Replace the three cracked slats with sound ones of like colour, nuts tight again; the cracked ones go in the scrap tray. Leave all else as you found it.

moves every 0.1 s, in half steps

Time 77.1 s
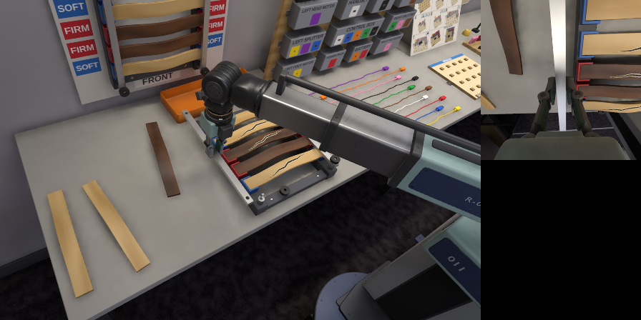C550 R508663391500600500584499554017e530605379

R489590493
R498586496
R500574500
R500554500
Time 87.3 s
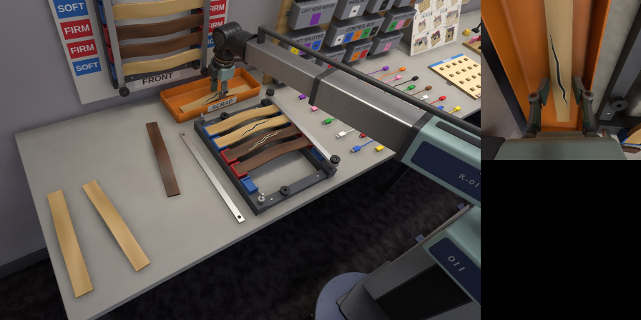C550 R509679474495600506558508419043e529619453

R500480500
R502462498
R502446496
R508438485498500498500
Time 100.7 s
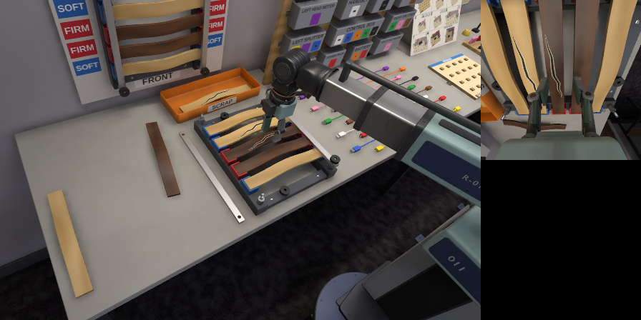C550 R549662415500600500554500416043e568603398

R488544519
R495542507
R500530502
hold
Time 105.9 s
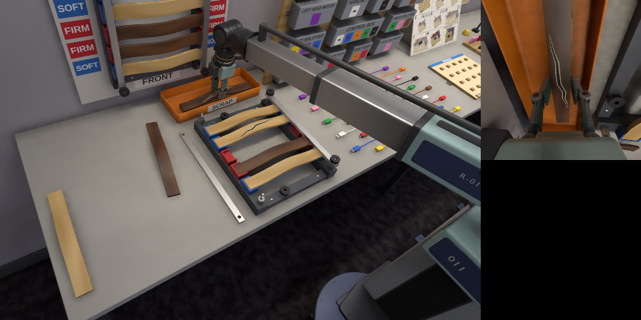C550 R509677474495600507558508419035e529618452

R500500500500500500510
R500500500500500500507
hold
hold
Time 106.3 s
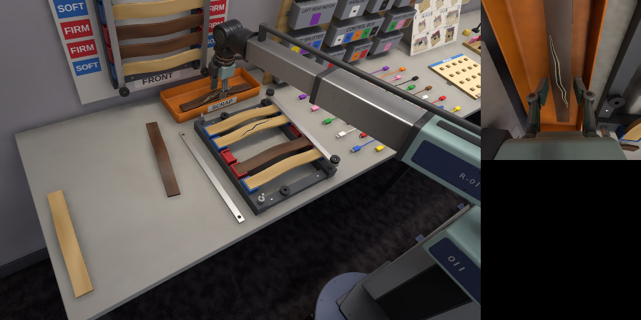C550 R509677474495600507558508419043e529618452

R500498500
R500486500
R500472500
R505456493498500498500
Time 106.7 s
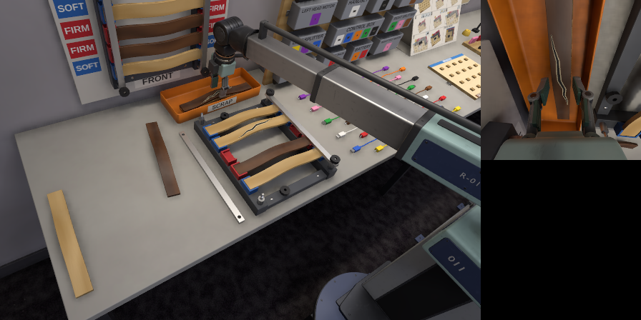C550 R509674474495600507558508419043e529616452

R512446483496500496500
R522440463493498495500
R526438447491496493500
R515448436491488493500
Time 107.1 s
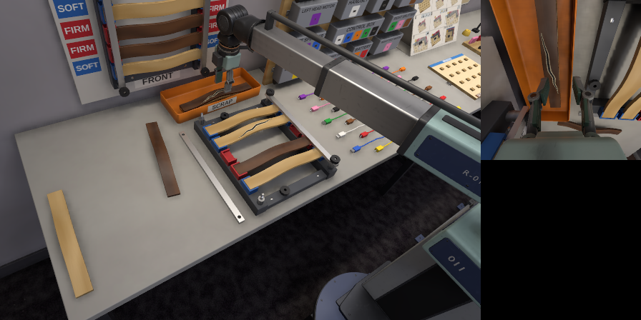C550 R513663467498600503560503420042e531606449

R494464430493478495500
R467480421496464496500
R446492409498452498500
R428498397498440500500
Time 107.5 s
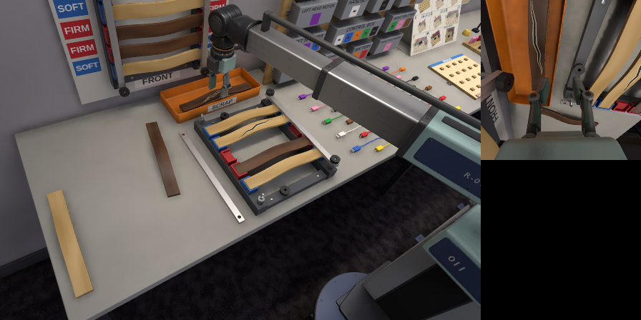C550 R507660453500600500577500436042e527602438

R419502388500432500500
R414502383500428500500
R414502381500428500500
R414500381500428500500
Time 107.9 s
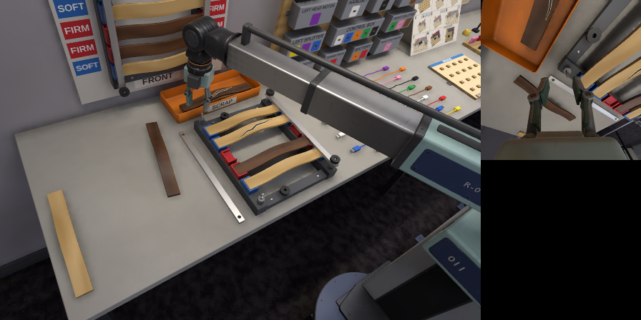C550 R492660432500600500597500475042e514602420

R414500383500428500500
R415500385498428500500
R419504390498432500500
R431516403498442500500
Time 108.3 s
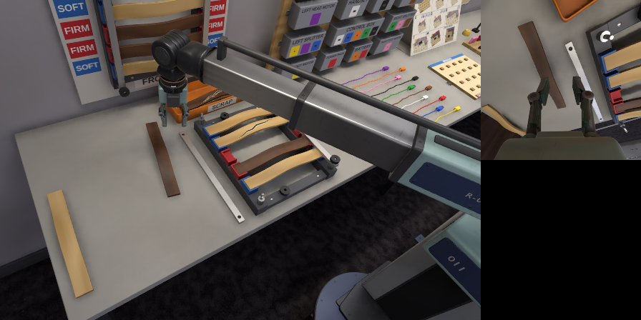C550 R477660412500600500598500518042e500602402

R443534422500452500500
R460556446500468500500
R476572466500480500500
R488568483
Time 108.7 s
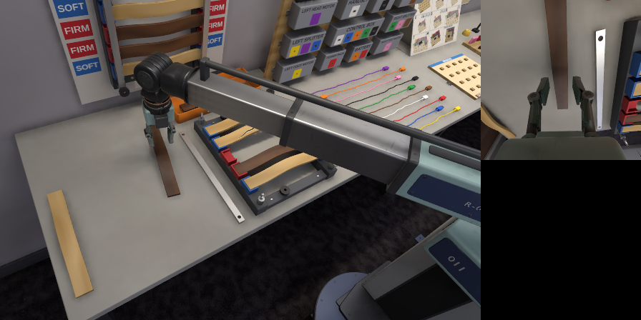C550 R470670403501600500593499536042e493610392

R495554494498496502500
R498528500
hold
R502502500500500500500
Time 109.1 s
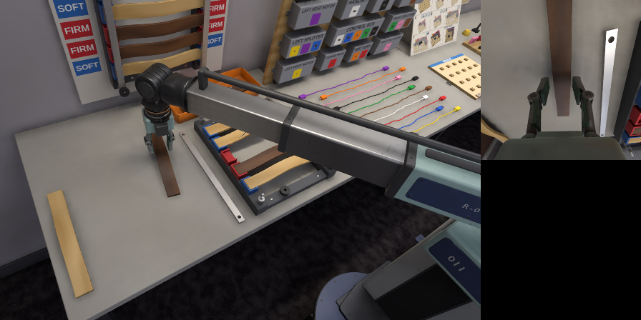C550 R470676402500600500593500537043e493616392

hold
hold
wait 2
R500514500500500500504
R502526502
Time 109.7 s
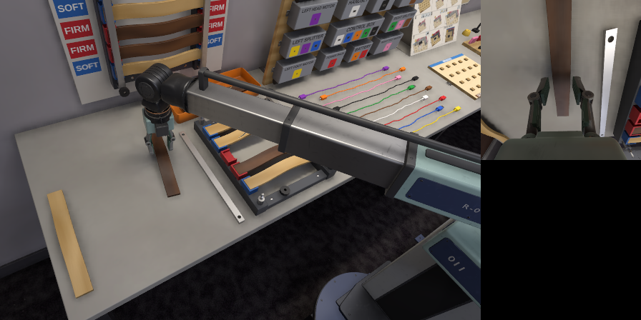C550 R470676402500600500593500537042e493616392

R502536502
R502534502
R500524500
hold
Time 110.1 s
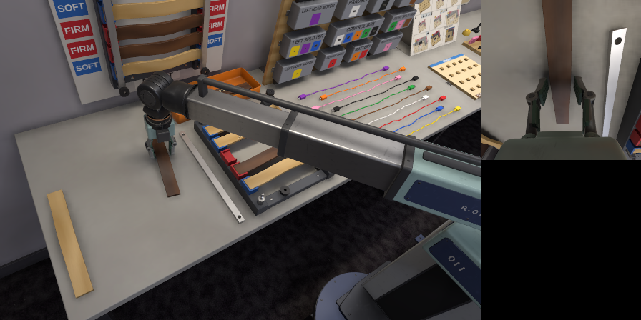C550 R471682403500600500593500538046e493622392

hold
hold
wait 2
R500500500500500500460
R500500500500500500460
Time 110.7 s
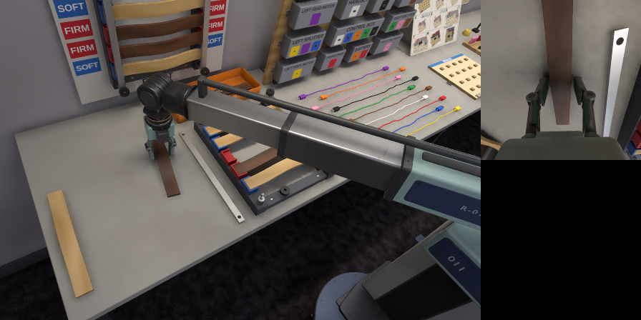C550 R471682402500600500593500538046e493622392

R500500500500500500460
R500500500500500500465
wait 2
R500492500
R500478500
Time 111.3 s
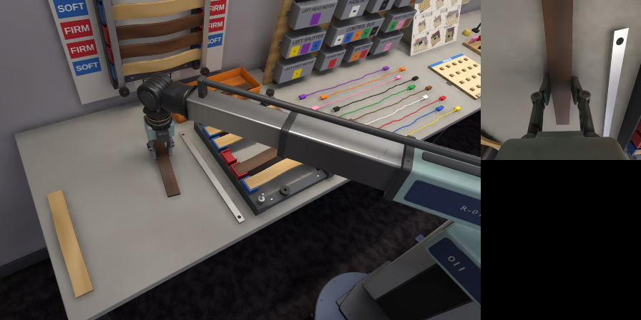C550 R471682402500600500593500538035e493622392

R502454500
R502428500500502500500
R512410501500508500500
R528402503500518500500
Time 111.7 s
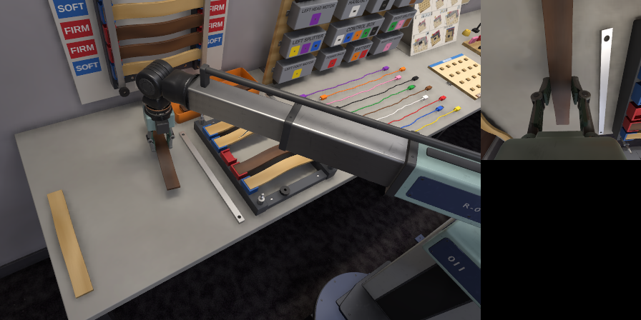C550 R471671402500600500593500536035e494612392

R555414506500532500500
R582438509498548500500
R608464512498564502500
R631486516498576502500
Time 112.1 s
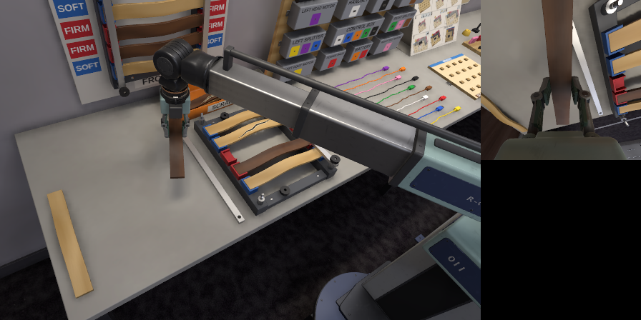C550 R484659404499600499599501510035e506601393

R645496516498584502500
R651500517496588500500
R651500515496588500500
R649500516496588500500
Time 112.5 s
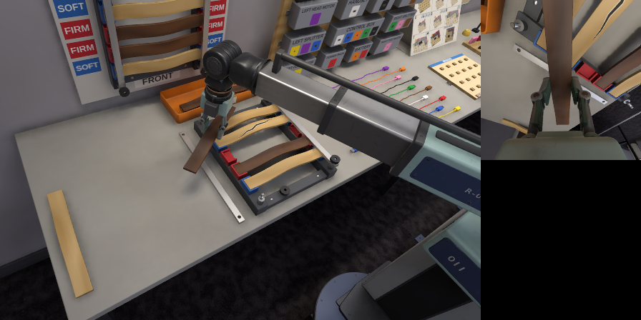C550 R510658407497600498591502459035e533601394

R638500515496582498500
R622500515496574498500
R600508515491558495500
R580522515485540490500
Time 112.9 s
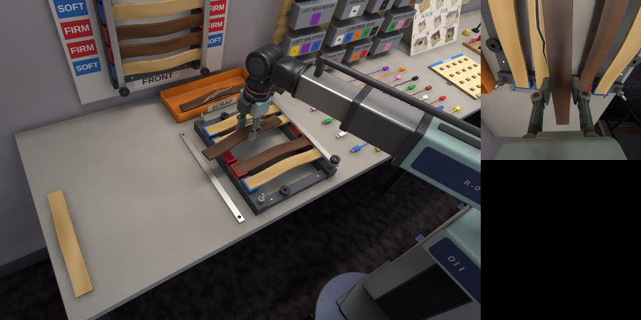C550 R531658409496600497566500425035e554601396

R556530518480524484500
R534532516478510484500
R517522512485502488500
R507512505491500493500
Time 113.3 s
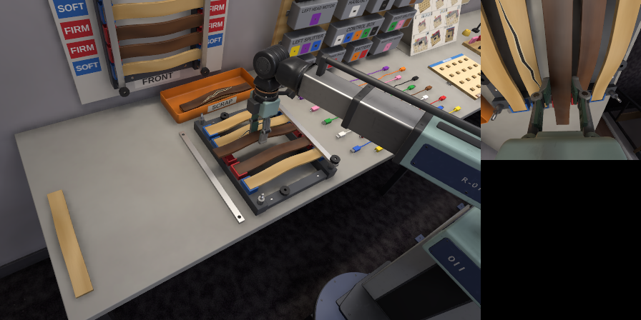C550 R541664412504599485554485417035e557606404

R502504502
hold
hold
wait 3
R506508503
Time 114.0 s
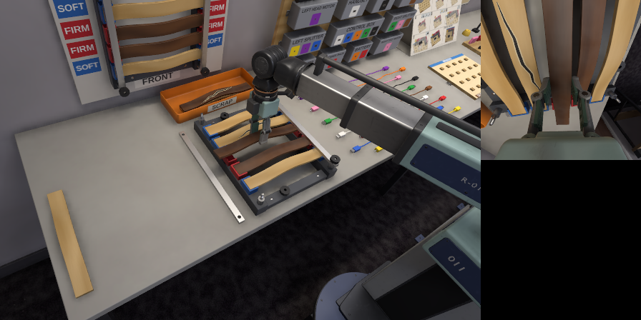C550 R541664412506598483553483417035e556606405

R513516507500498502500
R517518510
R517514510
R509508511502500502500
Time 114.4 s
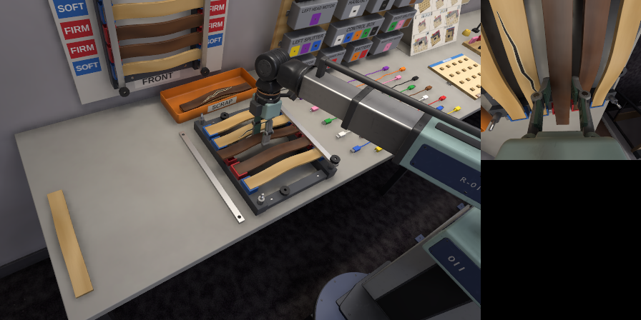C550 R543667414505599484554484418035e559609406

R503506508504500504500
R500506504511502509500
R502508500515502512500
R504508498518500514500
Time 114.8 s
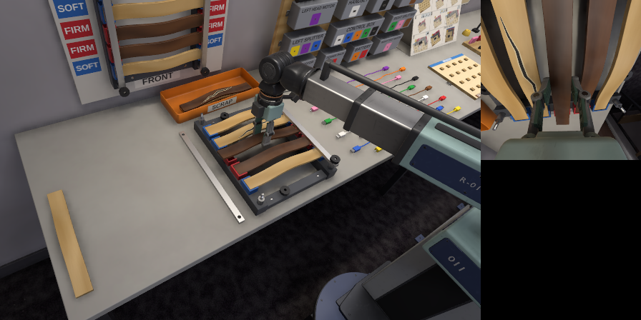C550 R544668415500599489554490416035e562609404

R506508499517500512500
R510506503511500509500
R517504508
R522502514
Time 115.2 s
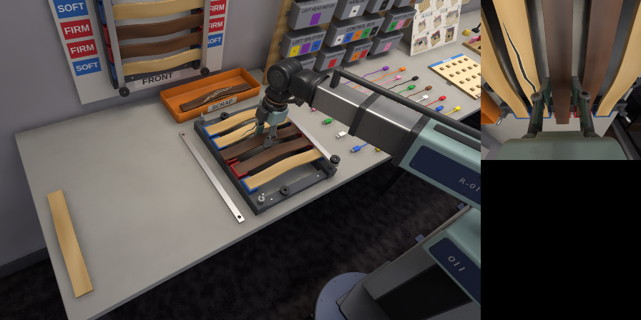C550 R546669415495600497554500416035e567610400

R524500513
R519502508500498500500
R514504502502498498500
R504506502502500496500
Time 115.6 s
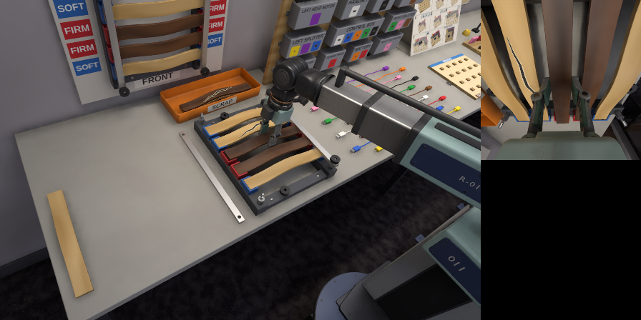C550 R549669417495600497555500416035e570610401

R501506506502502496500
R500508504503502494500
R500512502505500493500
hold
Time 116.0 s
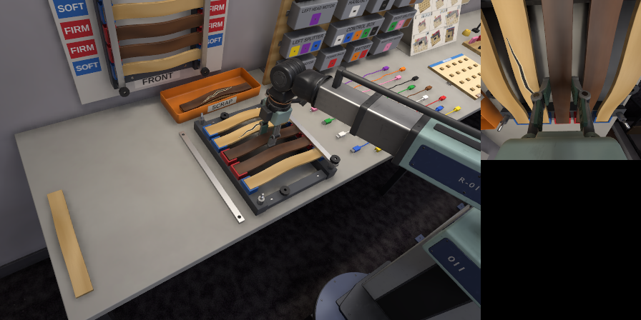C550 R549670417497600498554500416035e568611401

hold
hold
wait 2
R502502502500500500510
R502502502500500500508
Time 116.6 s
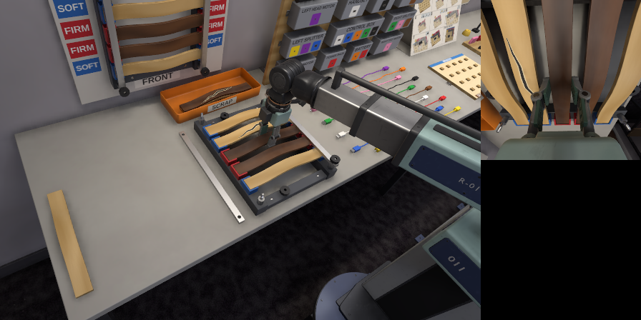C550 R549671417498600499554500416035e568611400

hold
hold
R500494498
R500482500502500498500
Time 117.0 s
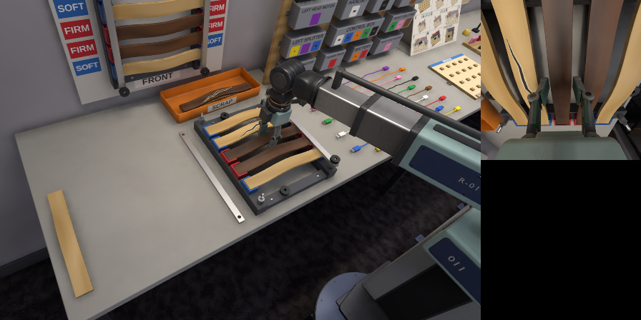C550 R549670417498600499554500416043e568611401

R498466502
R495450507
R488448517500500498500
R475458533
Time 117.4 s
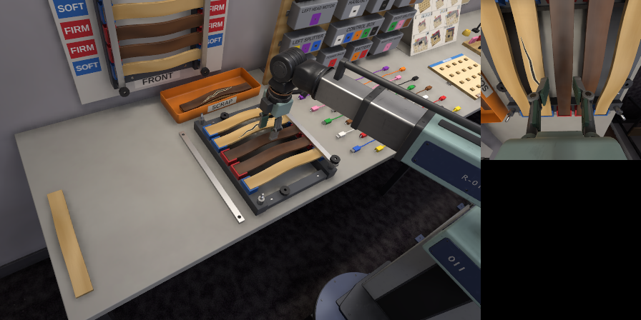C550 R548662419500600500554500416043e567605401

R467478548
R462500555
R467520546
R477538531
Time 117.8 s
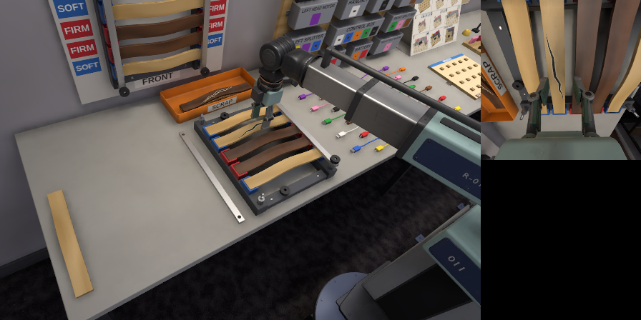C550 R542662427500600500554500416043e560604410

R489544513
R496540504
R500528500
hold
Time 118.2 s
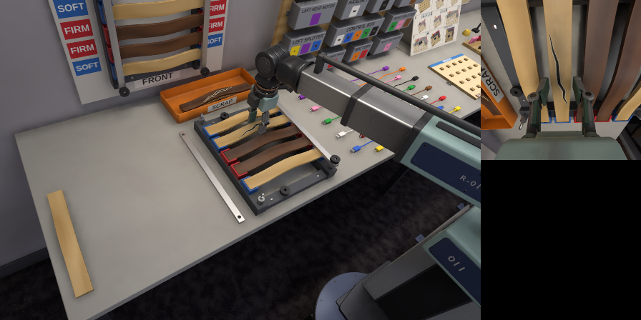C550 R541669428500600500554500416043e559609411

hold
hold
R500500500500500500460
R500500500500500500460
R500500500500500500460
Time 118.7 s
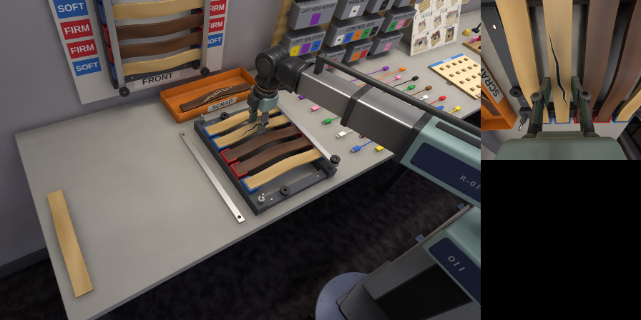C550 R541669428500600500554500416036e559610411

R500500500500500500464
hold
R500494500498500504500
R498488500497500506500
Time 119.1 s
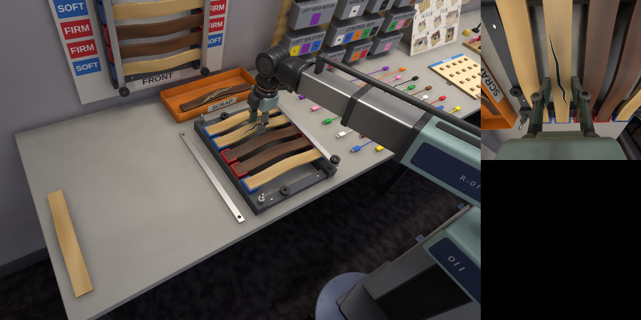C550 R541669428499600499554500416035e559610411

R489488493495500507500
R478492486496500504500
R470494479
R468490479502500500500
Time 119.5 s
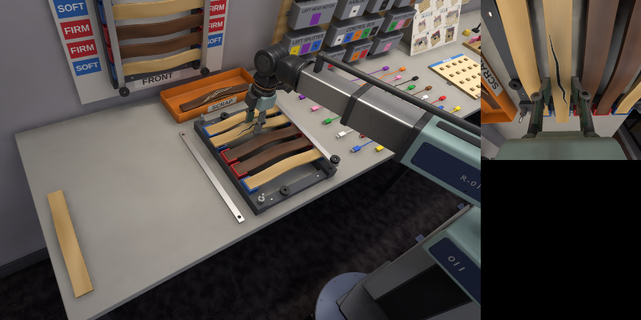C550 R537667426496600497554500416035e558608411

R472470483502500498500
R479452490504500496500
R481444506504500496500
R477452525504500496500
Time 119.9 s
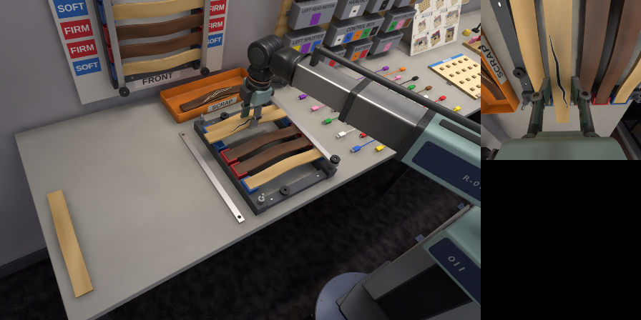C550 R533661425498600499554500416035e553603408

R468470556504498498500
R461486581504496500500
R451496604504496504500
R445498619506496503500
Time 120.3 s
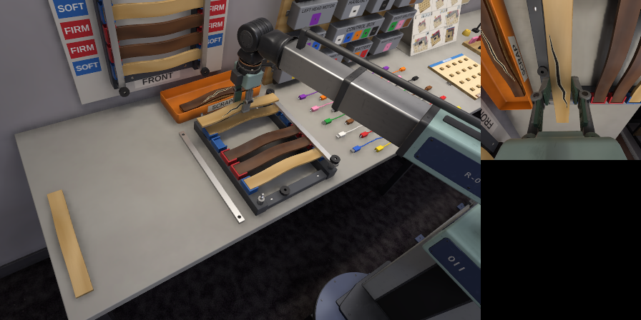C550 R526657440498600502556502417035e546599419

R442500627506496503500
R442500629506496503500
R445504621504496504500
R452510608504496504500
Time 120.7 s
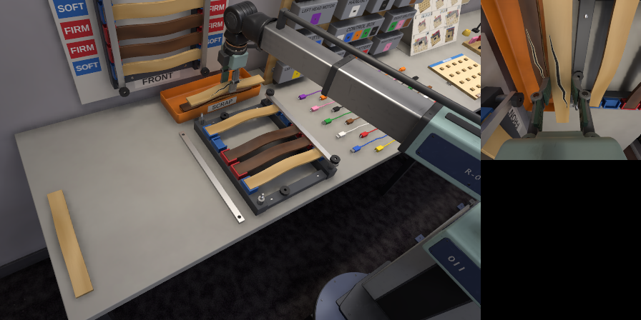C550 R515657462497600505558506418035e536600439

R461528585
R471544562504498502500
R482550536
R490544519
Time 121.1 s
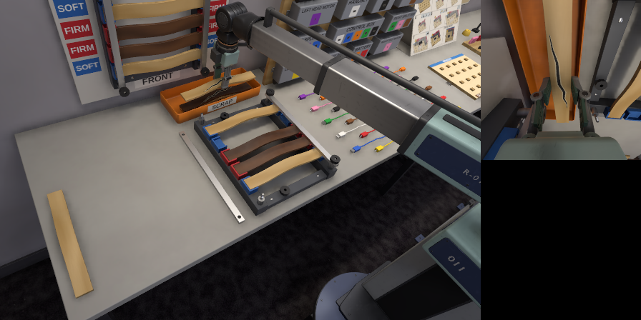C550 R511663472496600506558508419035e530605450

R497526506
hold
hold
R500500500
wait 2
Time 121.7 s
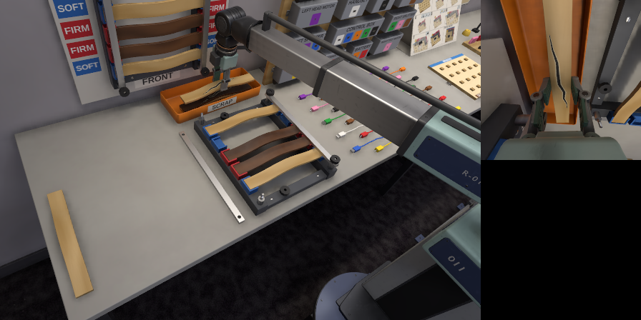C550 R510667473496600507558508419035e530608451

R498510504
R497522506
R495534507
R495536507
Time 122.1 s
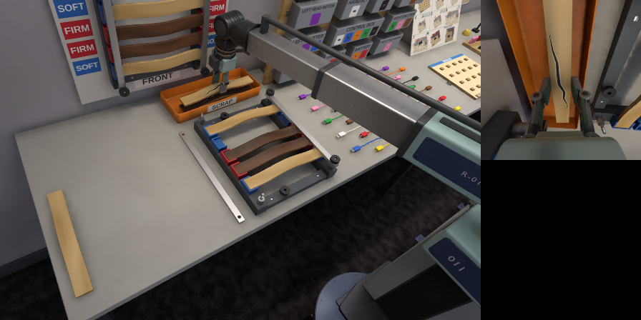C550 R510671474496600507558508419035e529611452

R496532504
R500524502
R502514500
hold
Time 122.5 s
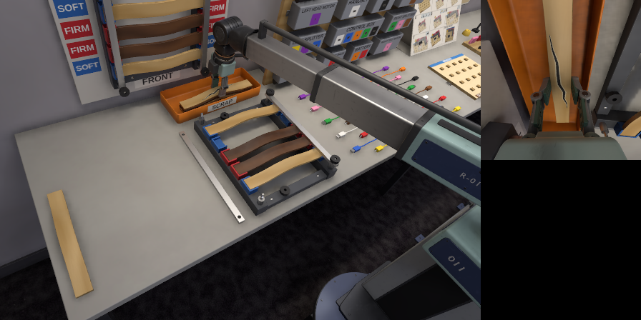C550 R509675474496600507558508419035e529616452

hold
hold
R500500500500500500510
R500500500500500500507
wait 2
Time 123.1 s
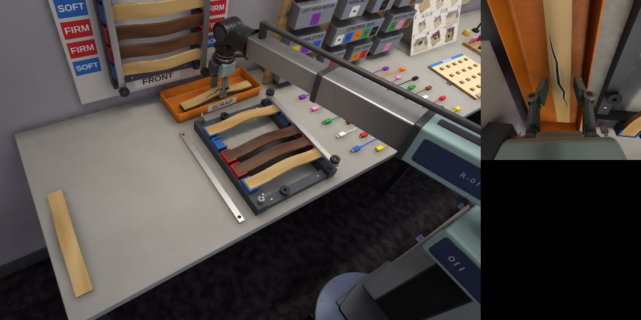C550 R509675474495600507558508419045e529616453

R500494500
R500480500
R503464492498500500500
R512452479496500496500
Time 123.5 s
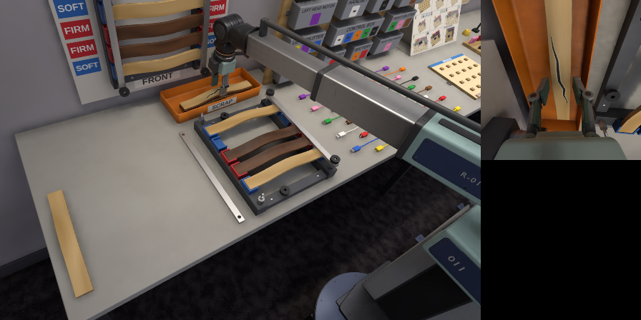C550 R510672474495600506558508419042e529613452

R522446461493498495500
R526442447491498493500
R515450432491492493500
R491466422493486495500
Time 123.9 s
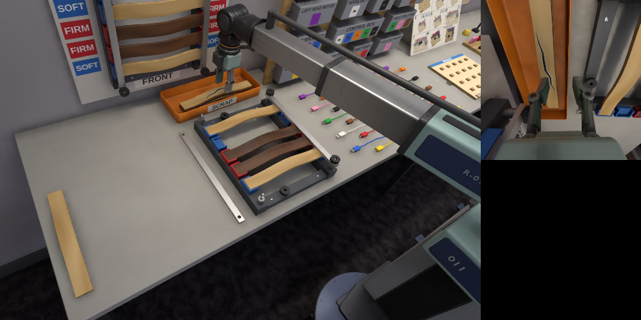C550 R513662466499600502560502420042e531604447

R464482411496478496500
R443492402498472498500
R428498391498466500500
R421500384500462500500
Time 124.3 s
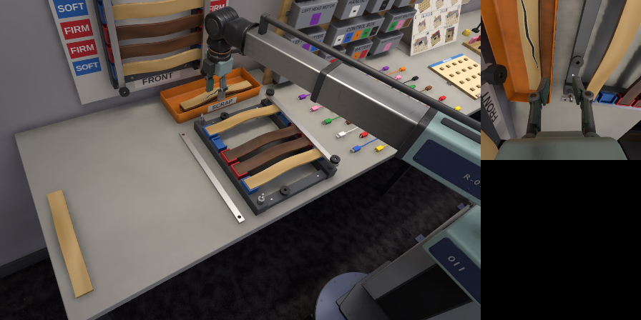C550 R505660449500600500572500431042e524602432

R418502382500462500500
R420500382500462500500
R420500382500462500500
R420500380498460500500
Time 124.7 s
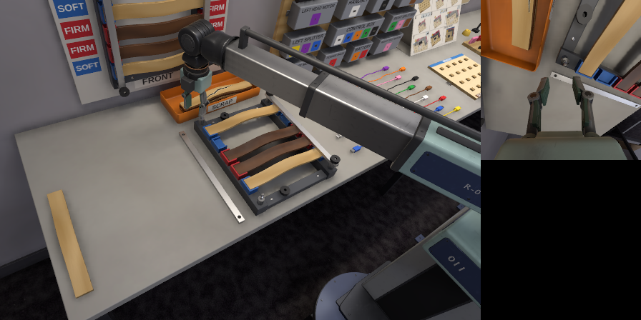C550 R491660428501600501586500449042e511602413

R418500380498460500500
R418500380498462502500
R418500382500462502500
R420500382500462500500
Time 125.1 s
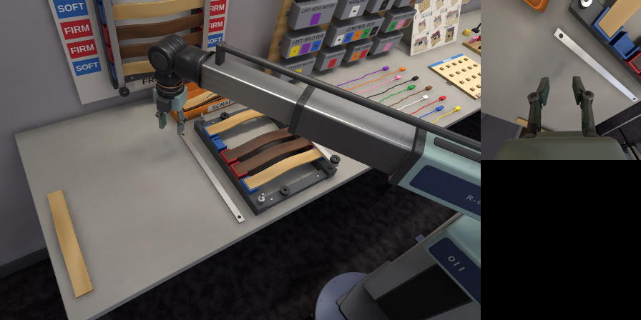C550 R476660406500600500596500472042e498602395

R420500382500462500500
R420500380498462500500
R418500380498462500500
R418500380500462500500
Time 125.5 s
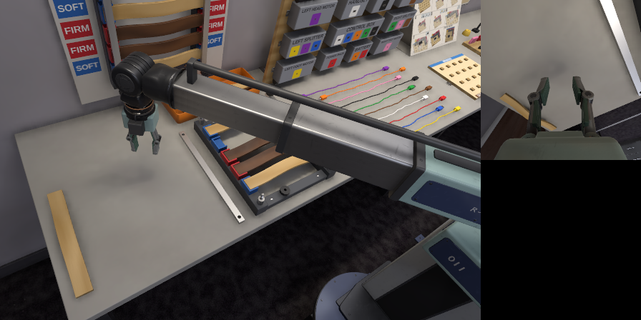C550 R462660385500600500600500495042e485602376

R418500382500462500500
R420500382500462500500
R420500382498462500500
R420500382498460500500
